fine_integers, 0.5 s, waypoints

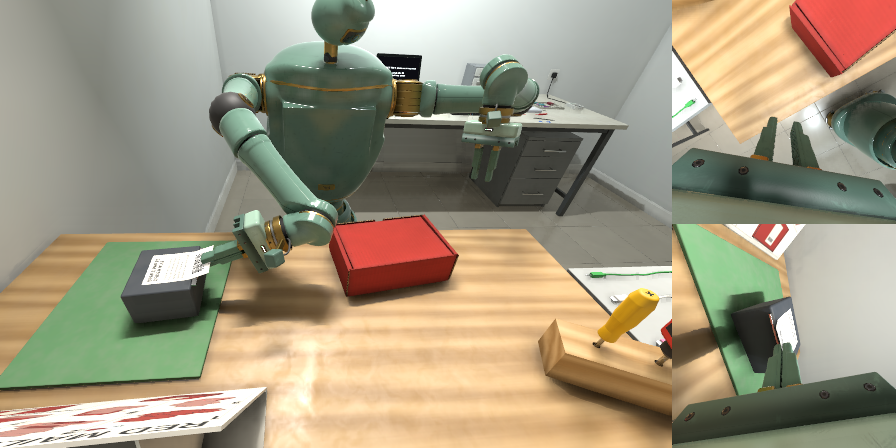R 650 -254 97, 11 -94 -31, 4 -31 95, 0. L 465 349 180, 22 1 -98, -69 -70 -17, 20. Base. Camera 1088 -78 498, -80 10 -59, 9 99 5
65009,-25407,9651,18882,1099,796,16,46453,34858,18037,-27949,11691,-3042,2031,0,0,0

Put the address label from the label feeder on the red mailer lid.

64877,-24926,11133,18878,1108,800,12,46432,34840,18050,-27947,11691,-3041,2031,2,0,-1
